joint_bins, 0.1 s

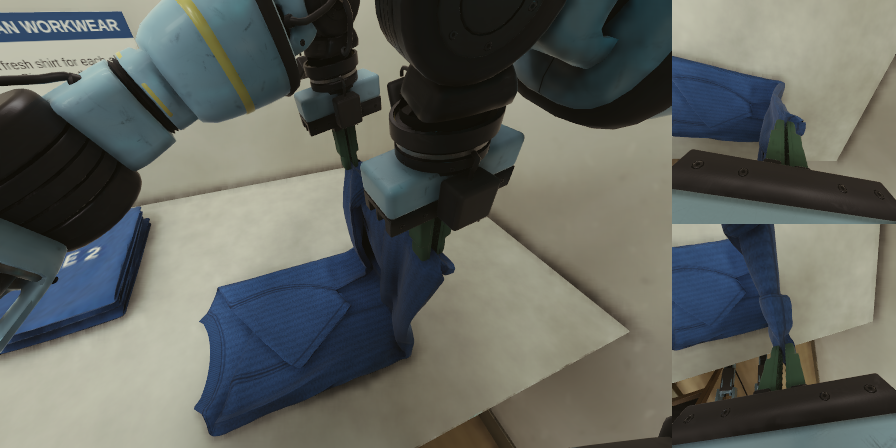R joints 152 29 -91 117 118 -103 73, 374 -127 289, 6 -22 -97, 25 -94 23, 6. L joints 131 -3 -73 54 -86 98 -105, 577 -68 287, 5 -21 -98, 25 -94 22, 2. Torso joints 380. Base. Head -6 43. Camera 207 -8 487, 73 -7 -68, -10 -99 0

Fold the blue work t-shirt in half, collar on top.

128 129 128 128 128 128 128 10 128 127 128 127 128 127 127 0 128 128 129 129 128 128
